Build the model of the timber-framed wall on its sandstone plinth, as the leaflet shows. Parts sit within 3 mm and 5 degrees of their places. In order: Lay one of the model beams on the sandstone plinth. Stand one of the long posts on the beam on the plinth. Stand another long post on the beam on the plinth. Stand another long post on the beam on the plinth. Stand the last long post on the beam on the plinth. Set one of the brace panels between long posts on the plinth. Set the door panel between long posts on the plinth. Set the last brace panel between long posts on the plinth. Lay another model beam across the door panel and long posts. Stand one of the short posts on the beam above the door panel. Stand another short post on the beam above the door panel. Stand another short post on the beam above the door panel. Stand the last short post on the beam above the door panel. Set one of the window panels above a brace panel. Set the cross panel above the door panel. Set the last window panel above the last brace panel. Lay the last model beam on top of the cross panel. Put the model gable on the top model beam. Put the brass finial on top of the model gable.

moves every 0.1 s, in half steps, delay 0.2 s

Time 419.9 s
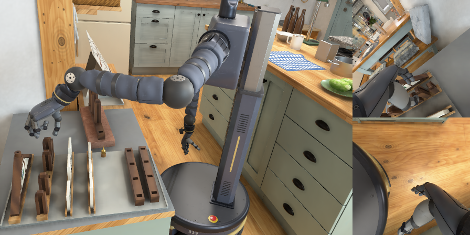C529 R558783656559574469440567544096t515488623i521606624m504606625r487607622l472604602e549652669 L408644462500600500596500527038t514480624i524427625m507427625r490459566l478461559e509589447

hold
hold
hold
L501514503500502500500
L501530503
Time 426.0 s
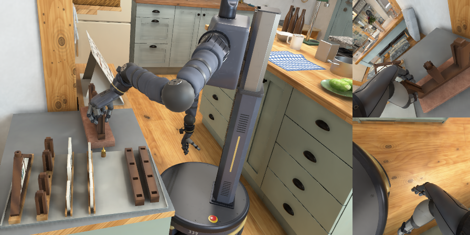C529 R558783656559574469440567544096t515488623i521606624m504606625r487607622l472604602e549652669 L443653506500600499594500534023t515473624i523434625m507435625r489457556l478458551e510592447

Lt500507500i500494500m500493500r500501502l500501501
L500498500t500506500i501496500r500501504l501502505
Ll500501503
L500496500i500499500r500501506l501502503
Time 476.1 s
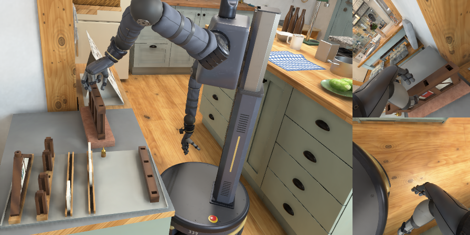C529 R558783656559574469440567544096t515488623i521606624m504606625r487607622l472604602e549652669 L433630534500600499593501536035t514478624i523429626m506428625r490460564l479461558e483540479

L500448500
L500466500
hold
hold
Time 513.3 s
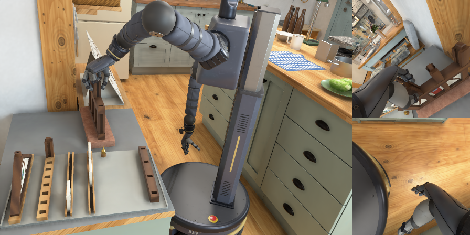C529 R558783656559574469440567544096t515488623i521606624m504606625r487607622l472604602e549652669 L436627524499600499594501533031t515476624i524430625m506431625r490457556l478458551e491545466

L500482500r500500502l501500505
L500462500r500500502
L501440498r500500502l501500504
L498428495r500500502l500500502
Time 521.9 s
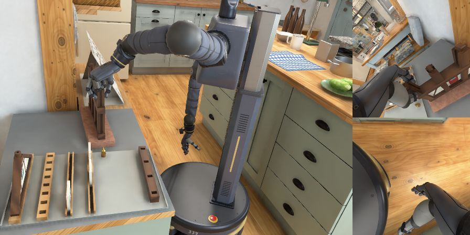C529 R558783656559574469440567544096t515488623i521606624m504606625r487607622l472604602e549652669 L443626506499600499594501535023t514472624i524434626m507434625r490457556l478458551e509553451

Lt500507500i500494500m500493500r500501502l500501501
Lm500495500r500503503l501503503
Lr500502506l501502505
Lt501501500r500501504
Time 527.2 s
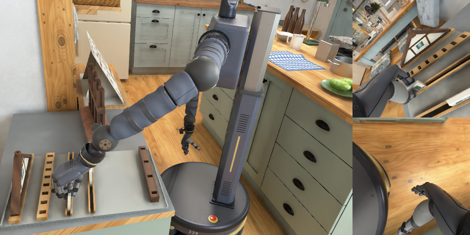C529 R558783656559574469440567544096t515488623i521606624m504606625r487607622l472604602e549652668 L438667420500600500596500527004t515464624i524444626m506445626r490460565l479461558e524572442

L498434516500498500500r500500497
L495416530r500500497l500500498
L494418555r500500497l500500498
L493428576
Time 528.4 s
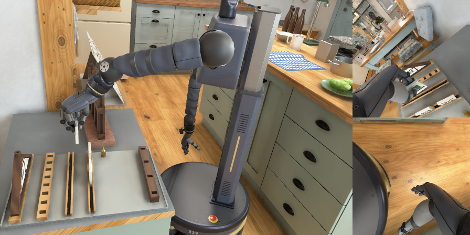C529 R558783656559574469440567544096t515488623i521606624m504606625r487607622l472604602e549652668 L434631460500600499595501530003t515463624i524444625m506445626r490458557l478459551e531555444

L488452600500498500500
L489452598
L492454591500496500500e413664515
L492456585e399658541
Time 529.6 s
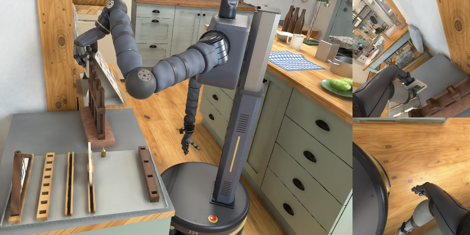C529 R558783656559574469440567544096t515488623i521606624m504606625r487607622l472604602e549652669 L427601522500600499594500534003t515463624i524444625m506445626r490457556l478459551e482594466

L489494603502498501500e452446565
L491502593e462448561
L494516568e478460541
L496528539e491476518
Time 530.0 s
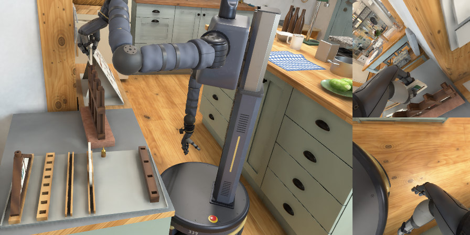C529 R558783656559574469440567544096t515488623i521606624m504606625r487607622l472604602e549652669 L424598547500600499593500536003t515463624i524444625m506445626r490457556l478459551e468579483

L499530515e499490502
L499522502e503492497
L500512500e501498496
Le501500498
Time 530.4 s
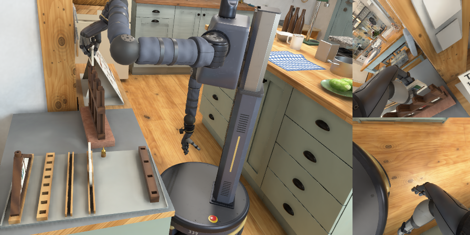C529 R558783656559574469440567544096t515488623i521606624m504606625r487607622l472604602e549652668 L424604552500600499593500536003t515463624i524444625m506445626r490457556l478459551e467575485

hold
L501500498t500490496m500508496
hold
hold
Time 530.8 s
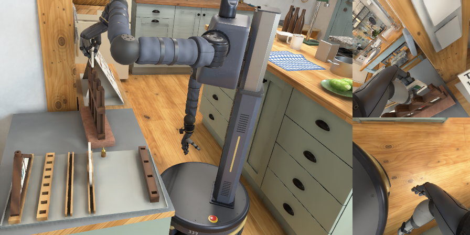C529 R558783656559574469440567544096t515488623i521606624m504606625r487607622l472604602e549652668 L424604552500600500593500536003t515463624i524444625m506445626r490457556l478459551e467575485

hold
hold
L504504501498502499500
L507506503496504499500e502486501
L507508503e503484499
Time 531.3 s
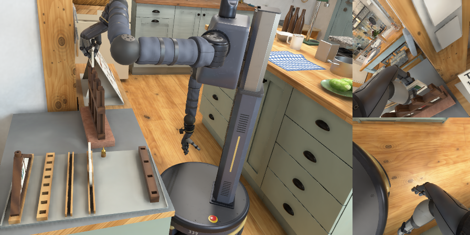C529 R558783656559574469440567544096t515488623i521606624m504606625r487607622l472604602e549652668 L424605552500600499594500535003t515464624i524445625m506446625r490457556l478459551e467575485

L504506501e503486499
L502508501
L501510498
L501512498
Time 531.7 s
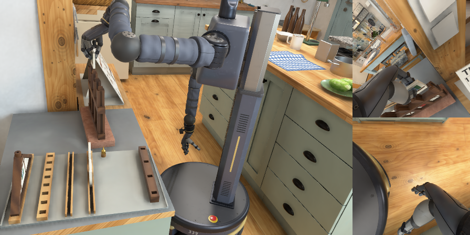C529 R558783656559574469440567544096t515488623i521606624m504606625r487607622l472604602e549652669 L425606553501600498594500534003t515464624i524445625m506446625r490457556l478459551e467573485

L500512500
L500510500
L500510500
L500510500
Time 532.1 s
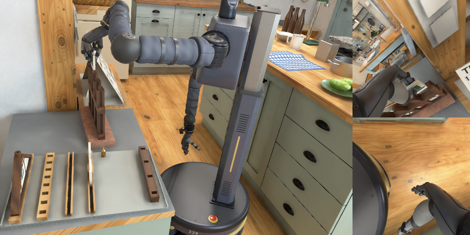C529 R558783656559574469440567544096t515488623i521606624m504606625r487607622l472604602e549652669 L425609553501600498594500534003t515464624i524445625m506446625r490457556l478459551e468573484

L500510500
L500506500
hold
hold
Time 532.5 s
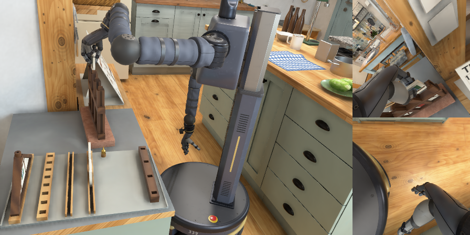C529 R558783656559574469440567544096t515488623i521606624m504606625r487607622l472604602e549652669 L425611553501600498594500534003t515464624i524445625m506446625r490457556l478459551e468575484

L500516500
L500532500
L500542500
L501542498
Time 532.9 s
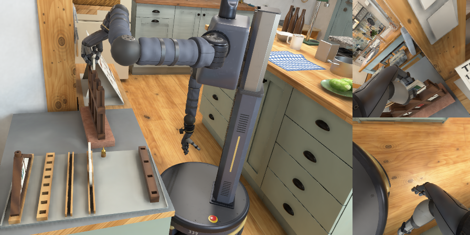C529 R558783656559574469440567544096t515488623i521606624m504606625r487607622l472604602e549652669 L425613553501600498594500534003t515464624i524445625m506446625r490457556l478459551e468575484

L503544499
L502540501
L500532500e500508500
L500524500
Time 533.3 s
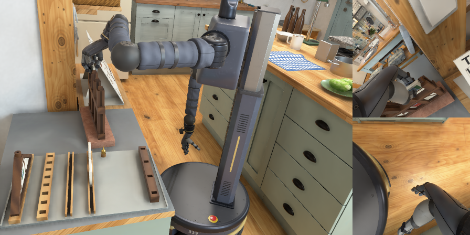C529 R558783656559574469440567544096t515488623i521606624m504606625r487607622l472604602e549652669 L425622552501600498594500534003t515464624i524445625m506446625r490457556l478459551e468580483

L500512500
hold
Lt501489497i498506497m499506497
hold
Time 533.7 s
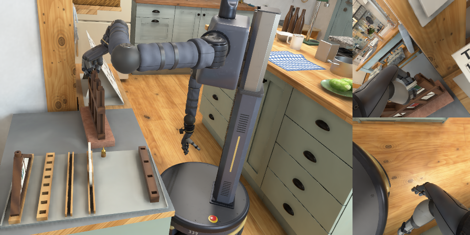C529 R558783656559574469440567544096t515488623i521606624m504606625r487607622l472604602e549652669 L425626552501600498594500534003t515464624i523445625m506446625r490457556l478459551e468581483

Lt501492498i499504498m500505498
Lt500497499i500501500m500502499
L500498500t500501500i501499501m500499500
Lt500502500i500498501m500498500
Lt500503500i500497500m500497500
Lt500504500i500496500m500496500
Lt500506500i500492500m500491500r500502503l500501502
Lt500504500r500501503l501502505
Lt500502500r500502506l500501504
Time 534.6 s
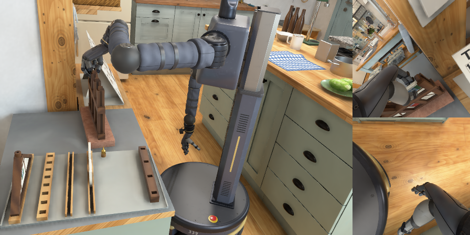C529 R558783656559574469440567544096t515488623i521606624m504606625r487607622l472604602e549652669 L425626552501600498594500534011t515468624i523442626m506442626r490457556l478459551e468581483

L500496500r500501504
L500480500l500500502
L500462500r500500502
L499442497r500500502l501500502
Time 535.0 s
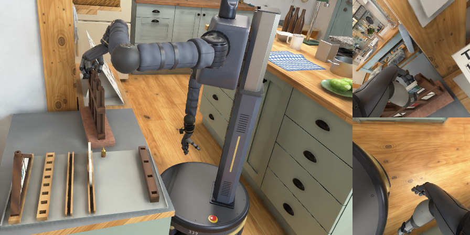C529 R558783656559574469440567544096t515488623i521606624m504606625r487607622l472604602e549652669 L425626552501600498594500534022t515472624i523435626m506434626r490459562l478460556e468581483

L498430489r500500502
L492444465501502498500r500500502l500500502
L483468438e529488451
L475488414502502501500e543496435
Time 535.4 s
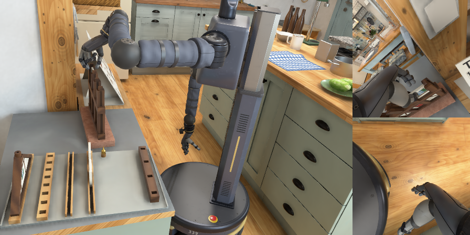C529 R558783656559574469440567544096t515488623i521606624m504606625r487607622l472604602e549652669 L425615552501600498594500534022t515472624i523435626m506434626r490459564l479460558e468577483

L471496400504502501500r500501501l501501501e555502427
L473504394504502501500e562506425
L478508394504502501500
L489516393504502501500
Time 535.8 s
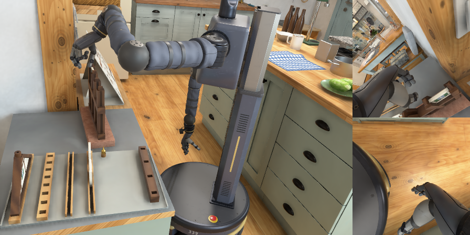C529 R558783656559574469440567544096t515488623i521606624m504606625r487607622l472604602e549652669 L420610535501600500595499533022t515472624i523435626m506434626r490459566l478461559e477576470

L499528395504502501500
L512540400501504503500
L524550407501504503500
L537560418504502501500
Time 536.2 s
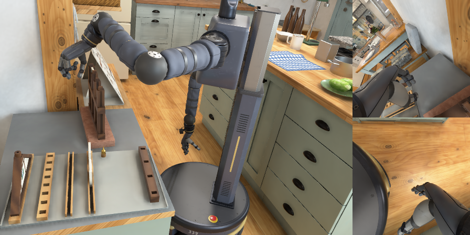C529 R558783656559574469440567544096t515488623i521606624m504606625r487607622l472604602e549652669 L417614512500600503595499531022t515472624i523435626m506434626r490460566l479461560e491578456

L544566427504502501500
L549570431
L551570432502502501500
L550572433504502501500
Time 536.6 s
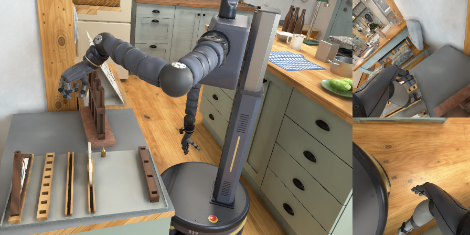C529 R558783656559574469440567544096t515488623i521606624m504606625r487607622l472604602e549652669 L424626494499600505596500529022t515472624i523435626m506434626r490460566l479461560e510580446

L548570435504502501500
L543570441
L535566451502502501500
L522556470
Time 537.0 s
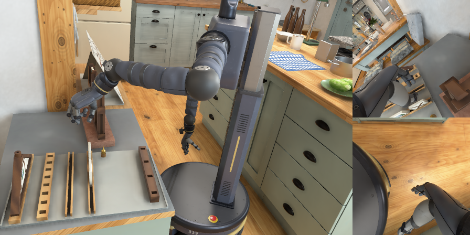C529 R558783656559574469440567544096t515488623i521606624m504606625r487607622l472604602e549652669 L435642480498600507596500527022t515472624i523435626m506434626r490460566l479461560e527578441

L511544487e503506497
L503532499
L500518500
L500510500
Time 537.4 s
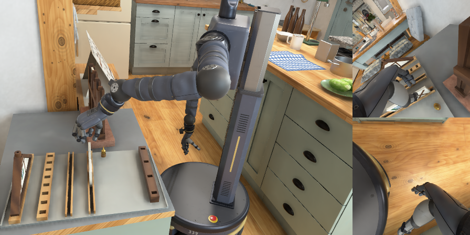C529 R558783656559574469440567544096t515488623i521606624m504606625r487607622l472604602e549652669 L440654473498600508597500526022t515472624i523435626m506434626r490460566l479461560e532577441

hold
hold
hold
hold
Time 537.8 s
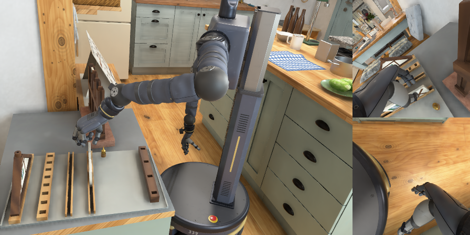C529 R558783656559574469440567544096t515488623i521606624m504606625r487607622l472604602e549652669 L440657473498600507596500526022t515472624i523435626m506434626r490460566l479461560e531578441

L502512501
L504526500500498500500
L504536500
L502536501t500496500i500505500m500505500
L500530500t500495500i500506500m500506500
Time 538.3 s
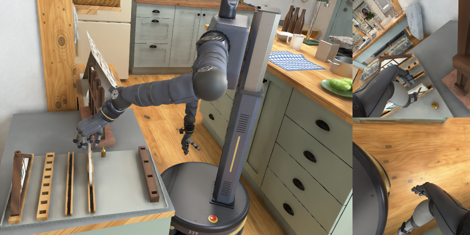C529 R558783656559574469440567544096t515488623i521606624m504606625r487607622l472604602e549652669 L441660473498600507596500527022t515472624i523435626m506434626r490460566l479461560e530578441

L500522500t500495500i500506500m500506500
Lt500495500i500506500m500506500
Lt500496500i500506500m500506500
Lt500495500i500507500m500506500
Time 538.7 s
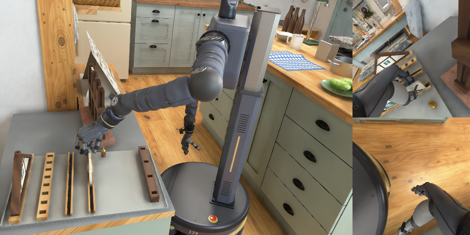C529 R558783656559574469440567544096t515488623i521606624m504606625r487607622l472604602e549652669 L441666473498600507596500527011t515467624i523441626m506441626r490460566l479461560e527579441

Lt500499499i500504499m500501499
Lt500494498m500502498r500500499l500500499
Lt501489496i499504497m500504497r500500497l500500498
Lt501487496i498505498m500505498l501500497
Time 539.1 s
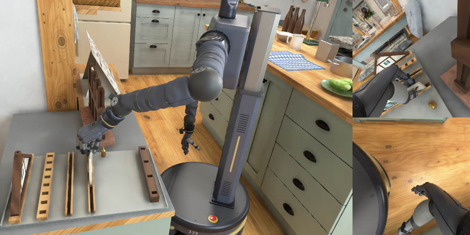C529 R558783656559574469440567544096t515488623i521606624m504606625r487607622l472604602e549652669 L441666473498600507596500527005t515466625i524446626m506445626r490460566l479461560e527579441

Li498506498r500500497
L500498500m499505498r500500497l501499497
L500482500i499507497r500500497
L499462502r500500497l500500498
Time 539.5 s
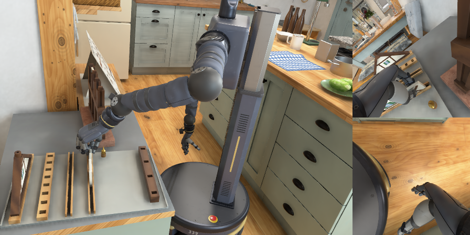C529 R558783656559574469440567544096t515488623i521606624m504606625r487607622l472604602e549652669 L441666473498600507596500527004t515464624i523445626m507445625r490460563l479461557e527579441

L497436509r500500497l500500498
L491418518
L480412535500498500500t502489497r500499498l500499498
L470416551
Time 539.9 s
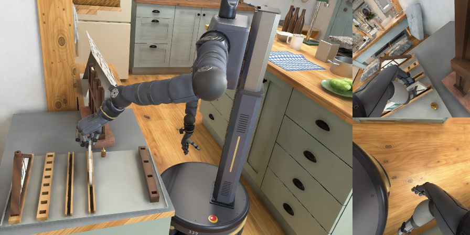C529 R558783656559574469440567544096t515488623i521606624m504606625r487607622l472604602e549652669 L440656474498600507596500527003t515464624i524446625m506445625r490460559l479461554e530578441

L463424565500498500500
L458428572500498500500t502489496r499499499l500499499
L458432574500496500500
L458432572
